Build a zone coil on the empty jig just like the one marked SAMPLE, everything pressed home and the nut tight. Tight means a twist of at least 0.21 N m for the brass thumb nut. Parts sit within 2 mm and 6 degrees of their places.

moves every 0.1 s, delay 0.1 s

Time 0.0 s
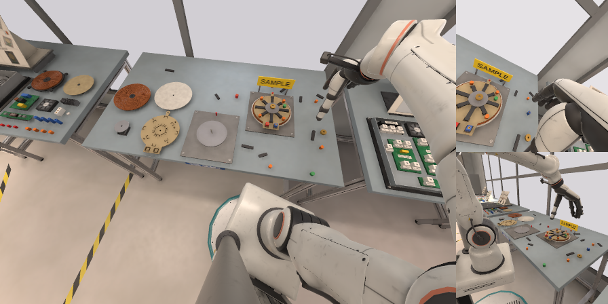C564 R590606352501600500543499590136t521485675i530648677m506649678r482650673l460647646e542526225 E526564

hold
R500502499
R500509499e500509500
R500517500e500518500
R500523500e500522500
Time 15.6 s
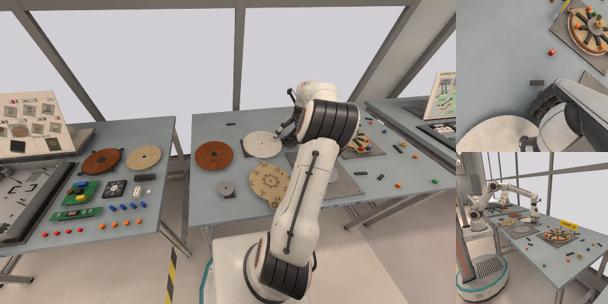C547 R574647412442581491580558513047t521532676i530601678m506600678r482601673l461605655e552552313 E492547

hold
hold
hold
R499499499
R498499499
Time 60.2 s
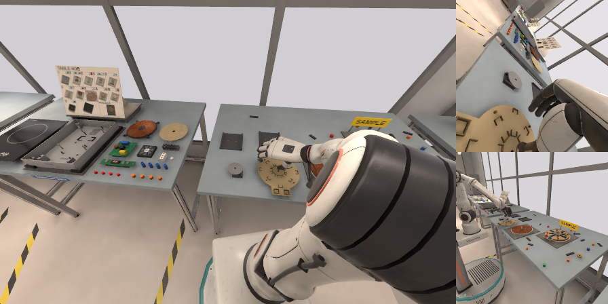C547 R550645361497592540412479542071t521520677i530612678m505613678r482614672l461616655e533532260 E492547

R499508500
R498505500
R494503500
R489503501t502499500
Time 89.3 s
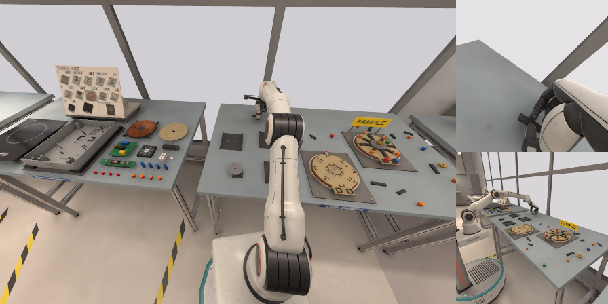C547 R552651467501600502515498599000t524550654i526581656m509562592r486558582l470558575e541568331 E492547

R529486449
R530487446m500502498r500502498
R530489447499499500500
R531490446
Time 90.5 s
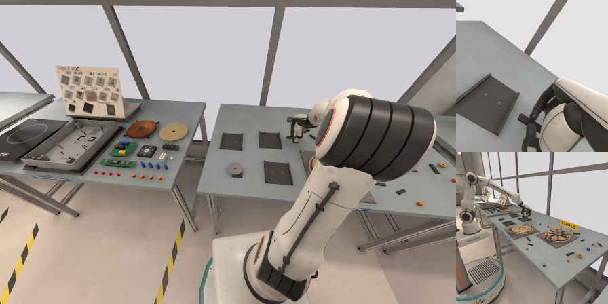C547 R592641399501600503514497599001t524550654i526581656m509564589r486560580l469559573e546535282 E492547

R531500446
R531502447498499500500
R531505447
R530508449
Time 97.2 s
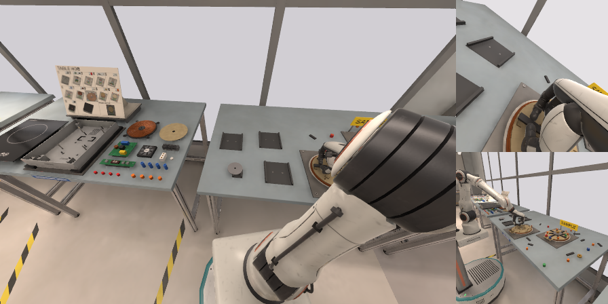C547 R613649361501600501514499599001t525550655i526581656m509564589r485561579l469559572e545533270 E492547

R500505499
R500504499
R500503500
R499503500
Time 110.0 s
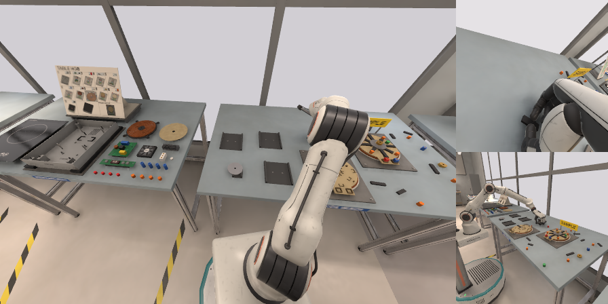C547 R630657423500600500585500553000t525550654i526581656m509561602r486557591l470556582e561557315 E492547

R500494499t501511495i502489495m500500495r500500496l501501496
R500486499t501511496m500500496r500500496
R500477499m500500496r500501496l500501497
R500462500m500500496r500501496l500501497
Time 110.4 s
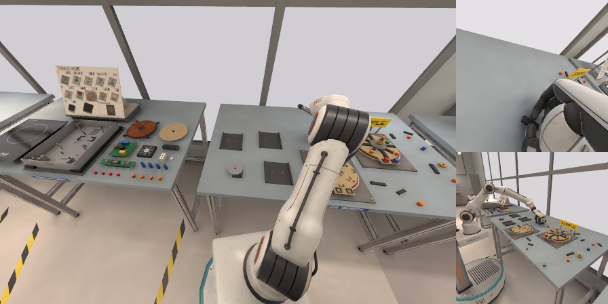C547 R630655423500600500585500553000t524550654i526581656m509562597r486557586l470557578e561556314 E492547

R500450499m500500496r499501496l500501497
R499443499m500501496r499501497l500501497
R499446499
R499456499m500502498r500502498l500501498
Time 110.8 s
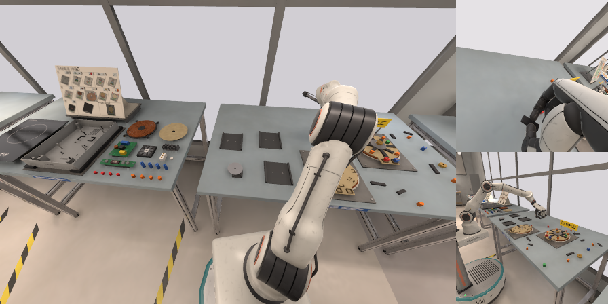C547 R630633423500600501585499552000t524550654i526580656m509562591r486558581l469558573e559551310 E492547

R499469499
R499484499
R500494499m500500499r499502499
hold
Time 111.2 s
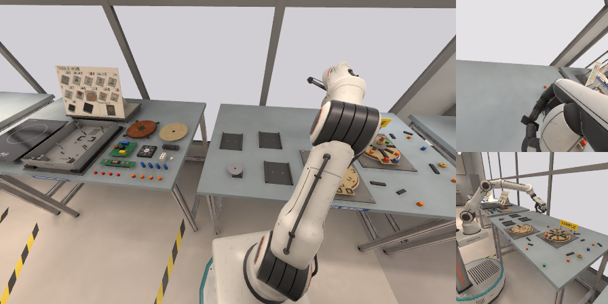C547 R630622423500600500585500553001t524550654i526580656m509564590r486560580l469559572e558551309 E492547

hold
hold
B500496500
B499489500
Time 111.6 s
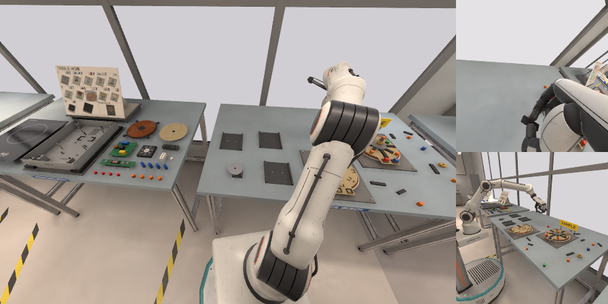C547 R631622423500600500585500553001t524550654i526580656m509564589r485561579l469559572e559551309 E492547

B498481500
B497474500
B496467500
B496460500
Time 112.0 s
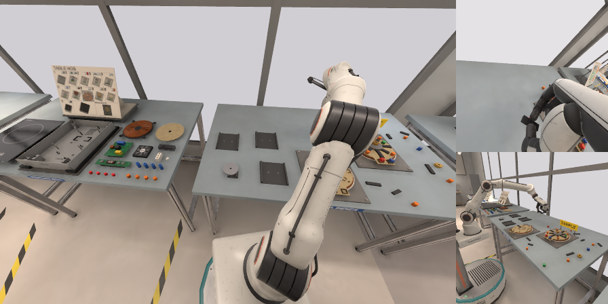C547 R631622423500600500585500553001t524550654i526580656m509564589r485561579l469559572e561551309 E492547

B495453500
B495448500
B494443499
B493439499
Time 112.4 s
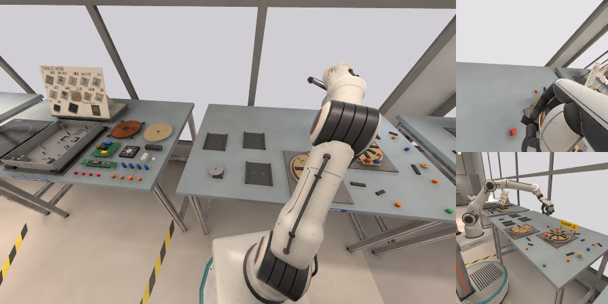C547 R631622423500600500585500553001t524550654i526580656m509564589r485561579l469559572e562551309 E492547

B493434500
R500499499 B493431500
B493430499
B492428499
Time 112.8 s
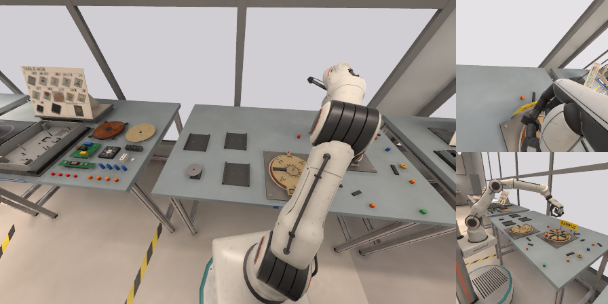C547 R631622423500600500585500553001t524550654i526580656m509564589r485561579l469559572e562551309 E492547

B492428499
B492430500
B493431500
B493434499
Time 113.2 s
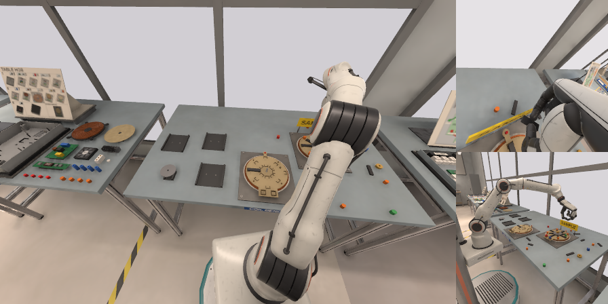C547 R630622423500600500585500553001t524550654i526580656m509564589r485561579l469559572e562551309 E492547

B493437499
B494441500
B495445500
B495450499
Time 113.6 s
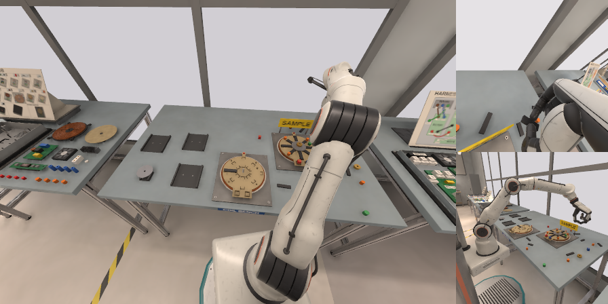C547 R630622423500600500585500553001t524550654i526580656m509564589r485561579l469559572e558551309 E492547

B495456499
B496463500
B497470500
B498477500
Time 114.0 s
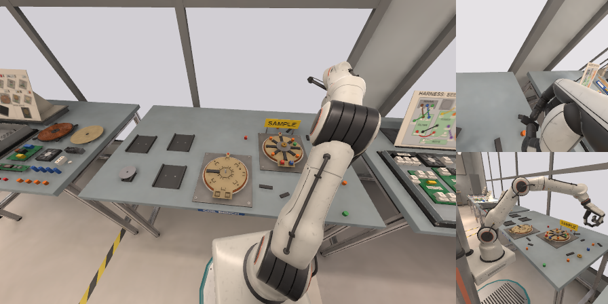C547 R630622423500600500585500553001t524550654i526580656m509564589r485561579l469559572e559551309 E492547

B498485500
B499493500
hold
hold
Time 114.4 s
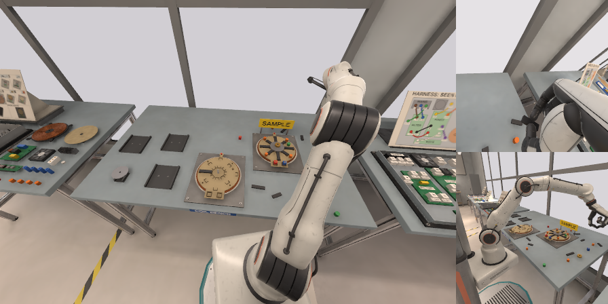C547 R630622423500600500585500553001t524550654i526580656m509564589r485561579l469559572e558551309 E492547

hold
hold
R488497492
R474496484
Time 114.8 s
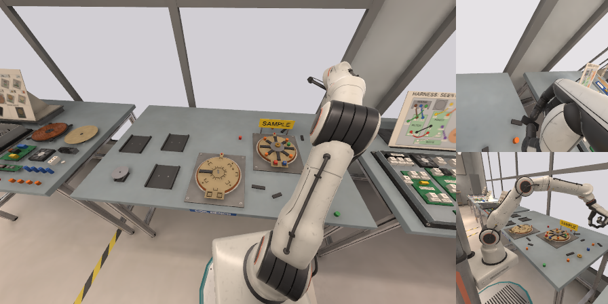C547 R630622423500600500585500553001t524550654i526580656m509564589r485561579l469559572e557550308 E492547

R459495475500499499500
R449498469500498500500
R444500465
R444502465499498501500
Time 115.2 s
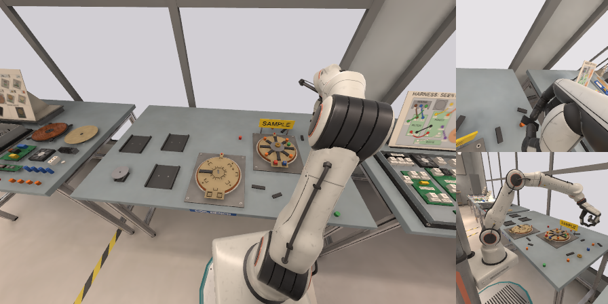C547 R615621414501600501584499554001t524550654i526580656m509564589r485561579l469559572e549541297 E492547

R444503466
R445504466498499501500
R445505466498498501500
R445506466
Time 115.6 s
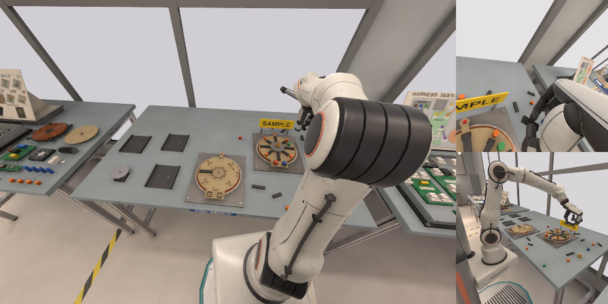C547 R588623397501600502583498556001t524550654i526580656m509564589r485561579l469559572e537533275 E492547

R445507466498498501500
R445508466
R445510466
R446510467499498502500
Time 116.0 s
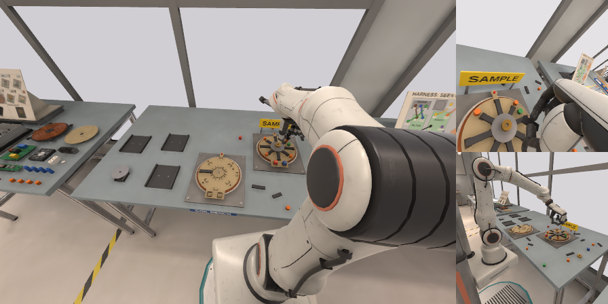C547 R565626383502600502582498557001t524550655i526580656m509564589r485561579l469559572e534532259 E492547

R446511468
R446512467498498502500
R446513467
R446514467498498502500
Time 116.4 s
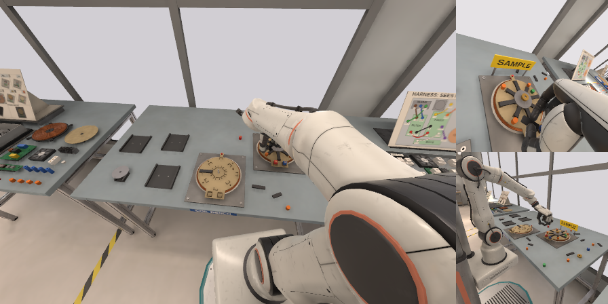C547 R542631369501600502581498559001t524550655i526580656m509564589r485561579l469559572e537532248 E492547

R446515468
R446516468498498502500
R447516468
R448517468497498502500
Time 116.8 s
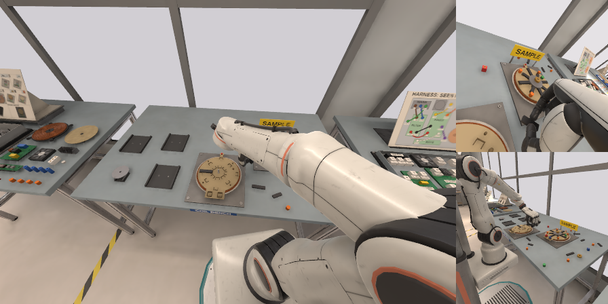C547 R519638355501600503579497561001t524550655i526580656m509564589r485561579l469559572e542533248 E492547

R452518471
R459518475498499502500
R471515483498499502500
R484511490
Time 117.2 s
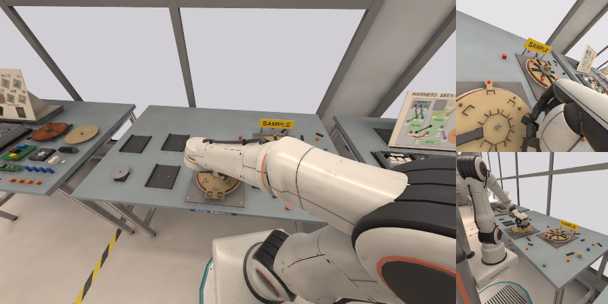C547 R500645343501600502578497562001t524550655i526580656m509564589r485561579l469559572e540532255 E492547

R493506496
hold
hold
hold
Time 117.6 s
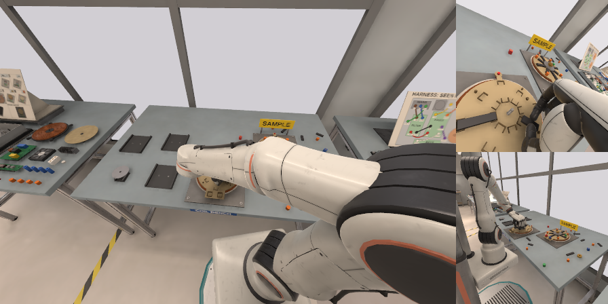C547 R496648341500600501578499562001t524550655i526580656m509564589r485561579l469559572e539532256 E492547

hold
hold
R501501501
hold
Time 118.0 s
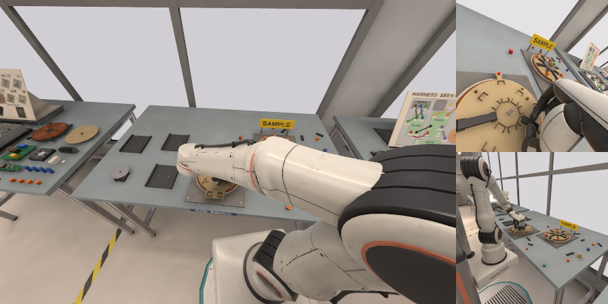C547 R496648341500600500578500562001t524550655i526580656m509564589r485561579l469559572e539532256 E492547

hold
R501499500
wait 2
R501501500500499500500
R502502501
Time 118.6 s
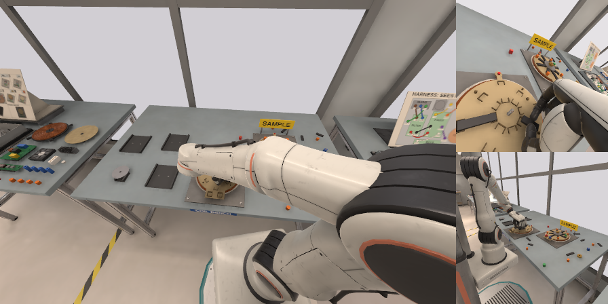C547 R497648341500600500578500563001t524550655i526580656m509564589r485561579l469559572e539532256 E492547

R502503501
R501504500
R500505500
R500505500
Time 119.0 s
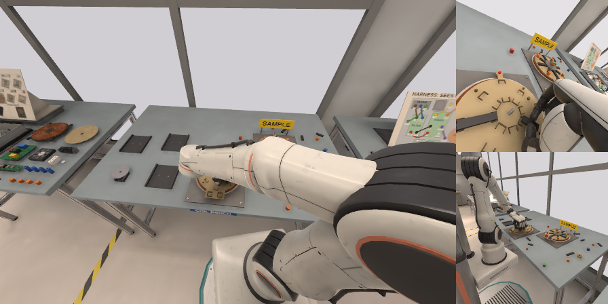C547 R497650342500600500578500563001t524550655i526580656m509564589r485561579l469559572e538532256 E492547

R501504500
R501502500
R501501500
hold
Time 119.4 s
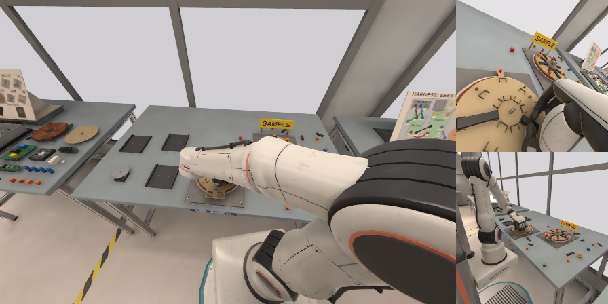C547 R497651342500600500578500563001t524550655i526580656m509564589r485561579l469559572e538532257 E492547

hold
Rt501508496i501491495
Rt500503499i500497499
Rt500499500i500501500
Rt500498500
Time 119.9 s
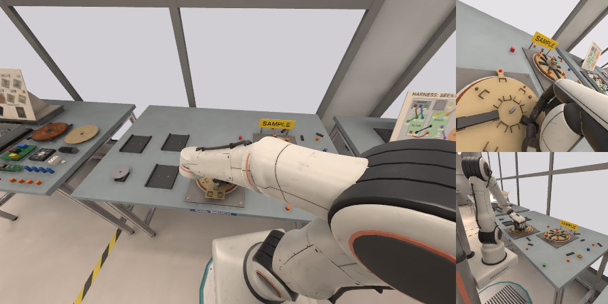C547 R497651342500600500578500563001t524550655i526580657m509564589r485561579l469559572e538532257 E492547

Rt500498500i500502500
Rt500498500i500503500
Rt500495500i499507500m500499503r500499502l500499502
Rt500494500i499508500m500499508r500500505
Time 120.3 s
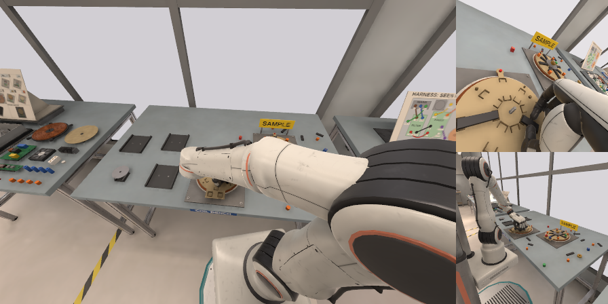C547 R497651342500600500578500563007t524546655i525585657m509563589r485561580l469559572e538532257 E492547

Rt500496500m500497510r500497508l500499506
Rt500499500m500499510r500499504l502496506
Rm500500508r501496506l502498507
Rr500498507l501499506
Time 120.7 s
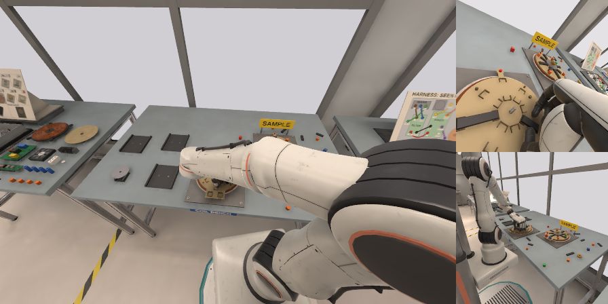C547 R497651342500600500578500563012t524542655i525591656m509561602r486558588l470555580e538532257 E492547

Rm500501503r500498505
Rr500500503l500500502
R501499500r500501501
R501496500r500501501l501500501
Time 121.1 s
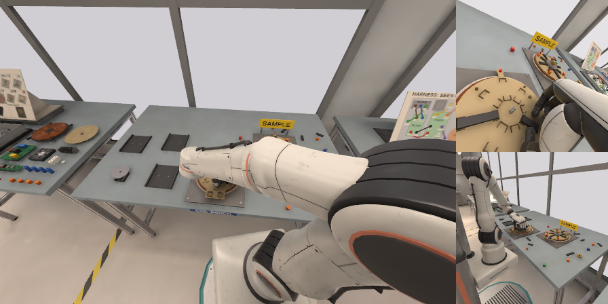C547 R497651342500600500578500563013t524543655i525591657m509562605r486557593l469556584e538532257 E492547

R501494500
R502490500500503500500
R505486499500508500500
R511485498500519500500
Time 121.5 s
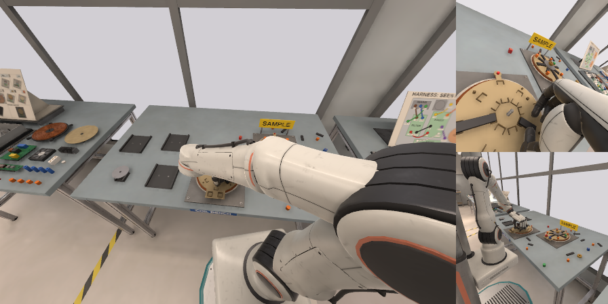C547 R498647341500600500581500559013t524543655i525591657m509562605r486557594l470556585e539532256 E492547

R516487498500530500500
R519491498500536500500
R520493497499538499500
R521495496499538499500
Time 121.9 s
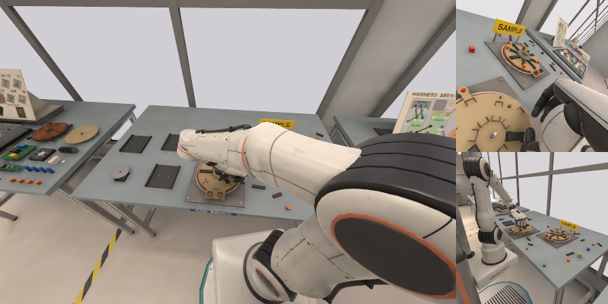C547 R505643340499600501599501513013t524543655i525591657m509562605r486557594l470556585e534532261 E492547

R521497497499538499500
R521500497499538500500
R520502497499538500500
R521503497499538499500
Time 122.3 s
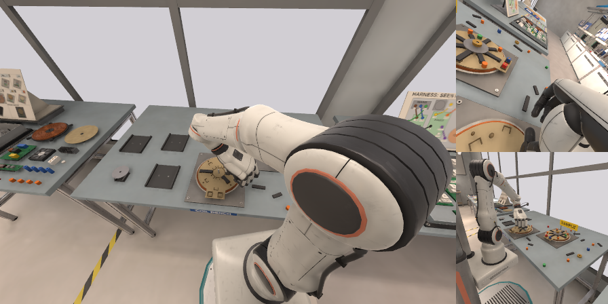C547 R514642339499600501590502457013t524543655i525591657m509562605r486557594l470556585e529532268 E492547

R521505497499538499500
R521506497500537499500
R521507496500537500500
R520508496500538500500
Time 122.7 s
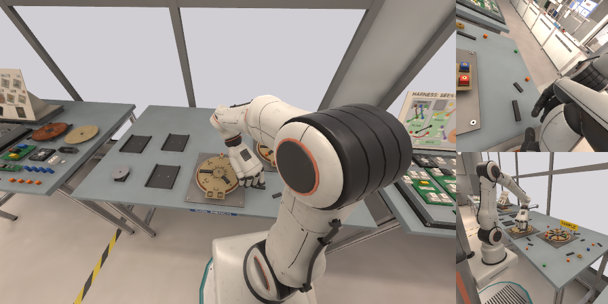C547 R523645338500600501552501415013t524543655i525591657m509562605r486557594l470556585e529533276 E492547

R520509496500537500500
R520511496500536500500
R519511496500534500500
R515510497500525501500
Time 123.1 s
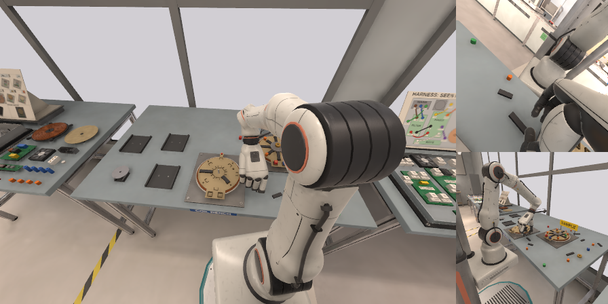C547 R531650336500600501499501400013t524543655i525591657m509562605r486557594l470556585e532534281 E492547

R509507498500516501500
R505503499500508500500
hold
hold
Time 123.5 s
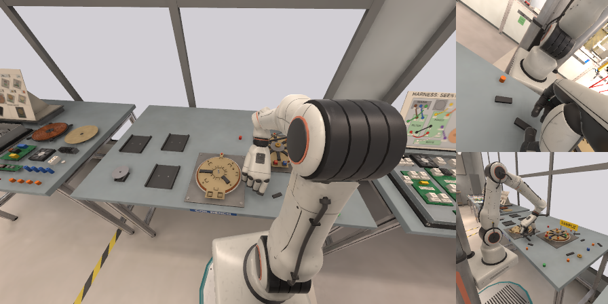C547 R533652336500600500483500401013t524543655i525591657m509562605r486557594l470556585e534534282 E492547

R500500499
R500501499
R500506499501500500500
R499512500
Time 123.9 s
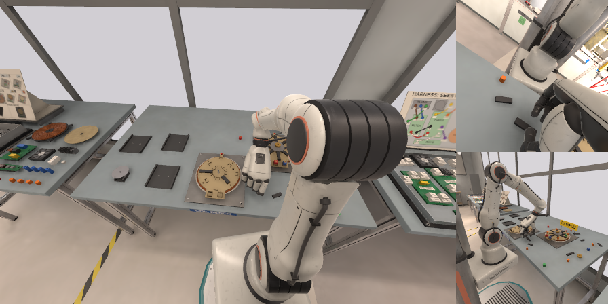C547 R533652336500600500484500401013t524543655i525591657m509562605r486557594l470556585e534534282 E492547

R499513500
R500511499
R501508499
R500505500
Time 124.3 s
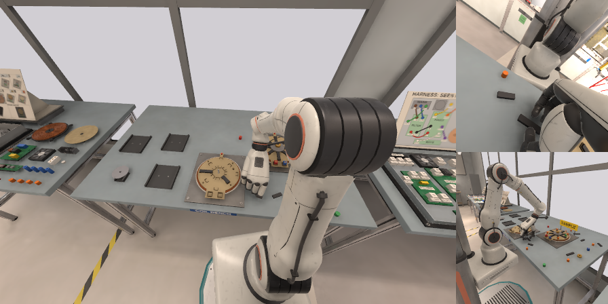C547 R533658336500600501483501401013t524543655i525591657m509562605r486557594l470556585e534535284 E492547

R500502499
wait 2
Ri499501501
Rt500503500i499499501
Rt500505500i500496501
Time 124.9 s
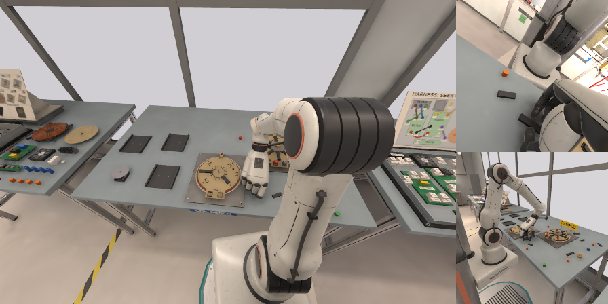C547 R533658336500600501483501401011t524543655i525590656m509562605r486557594l470556585e534535285 E492547

R500500500
Rt500503500i500496501
Rt500502500i500496501
Rt500502500i500496501
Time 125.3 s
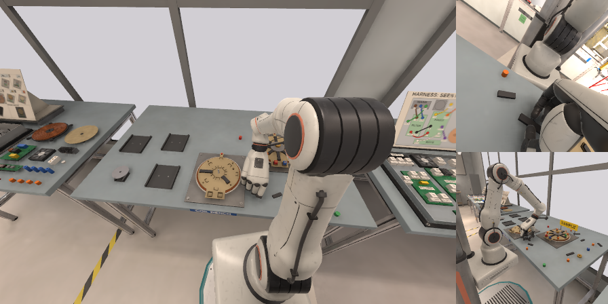C547 R533658336500600501483501401004t524548655i525585656m509562605r486557594l470556585e534535285 E492547

Rt500503500i500495500
Rt500504500i500495500
Rt500499500i500499500
Rt501503497i501497498m500500498r500500498l500500498
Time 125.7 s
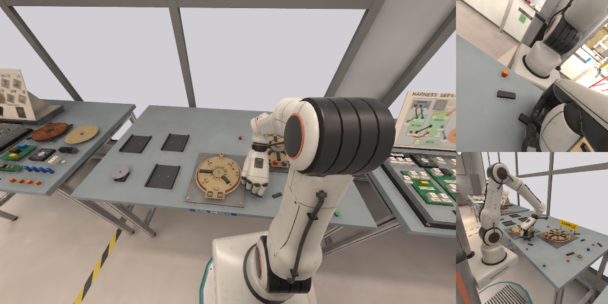C547 R533658336500600501483501401001t524549655i526582657m509562605r486557594l470556585e534535285 E492547

R501501500t501508496i501493496m500499495r500500496l500500496
Rt502511495i502490495r500500496l501500496
R501498499t501510496m500500495r500500496l501501496
R499495500500499500500t501511495i502489495m500500495r500500496l501501496
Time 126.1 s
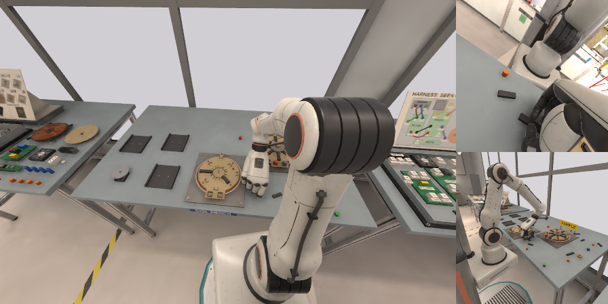C547 R533658336500600501484501401000t525550654i526581656m509561600r486557589l470556580e534535285 E492547

R494488503500494500500m500500496r500501496
R488480508500487500500t501512495m500500496r500501496l500501497
R478473515501477500500m500500496r500501496l500501497
R469470521500468500500m500500496r499501496l500501497
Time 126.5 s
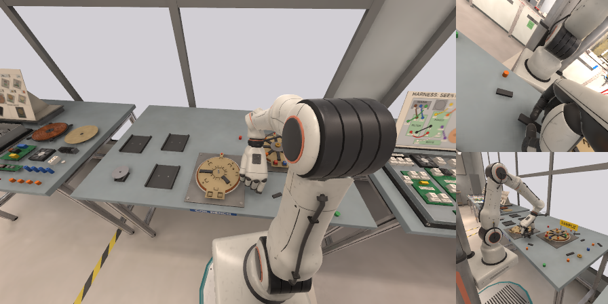C547 R528650339499600502503502400000t524550654i526581656m509562594r486558584l470558576e531534283 E492547

R464474525500462499500m500501496r499501497l500501497
R464483525500461499500
R463490525500461500500m500502498r500502498l500501498
R463495525500461500500
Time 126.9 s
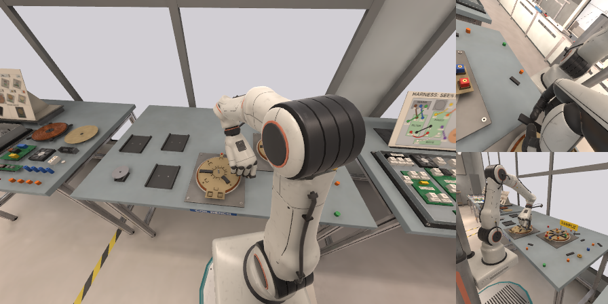C547 R512642350499600501557501418000t524550654i526581656m509563590r486559581l469559573e524536286 E492547

R464500525500462500500
R464505525501461500500
R465510524501462500500
R467513522501465500500
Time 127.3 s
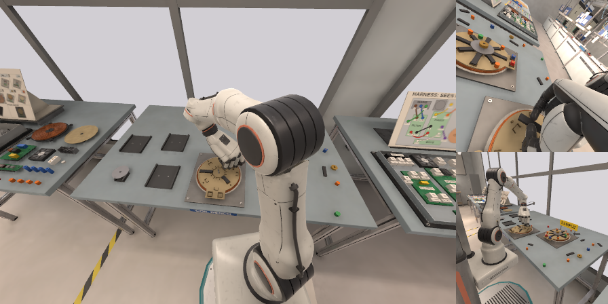C547 R497644360500600499592500462001t524550654i526581656m509564589r486560580l469559572e515539289 E492547

R476513517501473501500
R485510510501483501500
R494504505502492501500
hold
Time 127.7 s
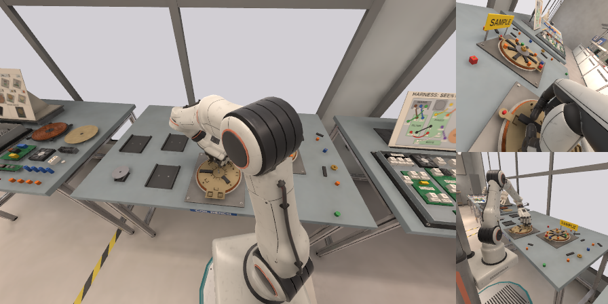C547 R489648366500600499599500489001t524550654i526581656m509564589r486560580l469559572e511540290 E492547

hold
R501500499
hold
R501500500
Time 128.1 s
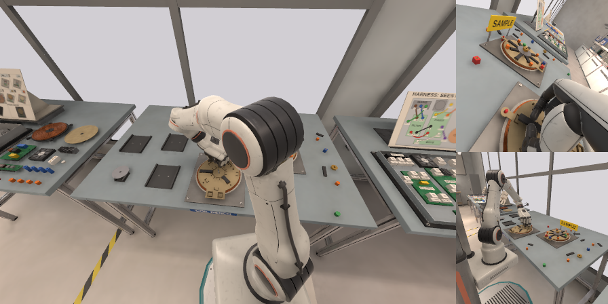C547 R489648366500600500599501489001t524550654i526581656m509564589r486560580l469559572e512540290 E492547

R501501501500500501500
R501503500
R502504500
R501504499
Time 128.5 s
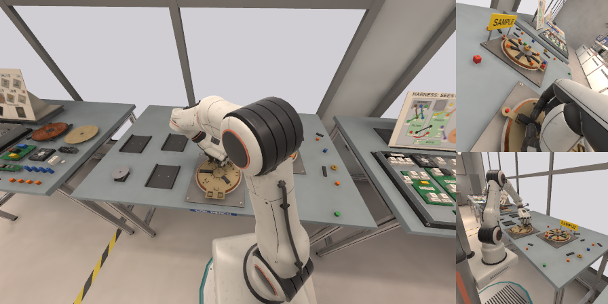C547 R489650366499600500599501489001t524550654i526581656m509564589r486560580l469559572e511540290 E492547

R501504499
R501504499
R501503500
hold
